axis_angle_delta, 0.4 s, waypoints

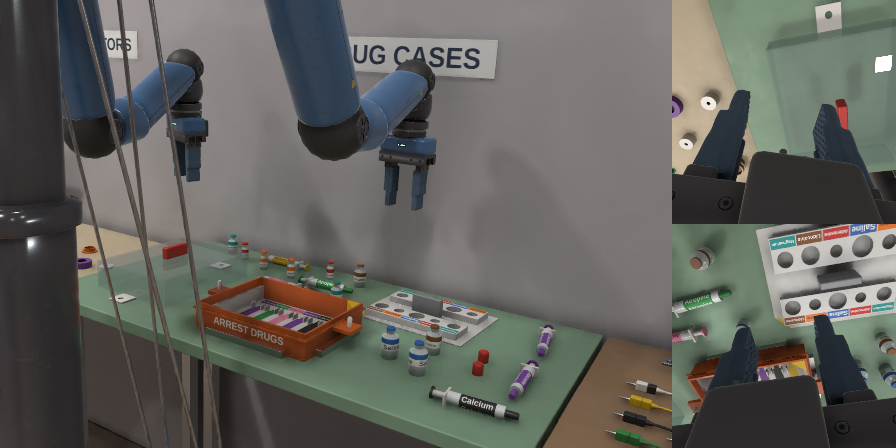R 567 -127 207, 0 0 -100, 5 -100 0, 46. L 444 347 207, 4 2 -100, -28 -96 -3, 52. Base. Camera -490 -747 449, 78 58 -23, 60 -80 5

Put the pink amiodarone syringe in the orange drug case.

right position: 0.6 -10.8 -1.0; rotation: -0.10 -0.03 0.99 4.3; gripper: 3.8
left position: 0.8 -9.4 -1.0; rotation: 0.00 0.06 -1.00 25.6; gripper: 3.8
base: 0.0 0.0 0.0
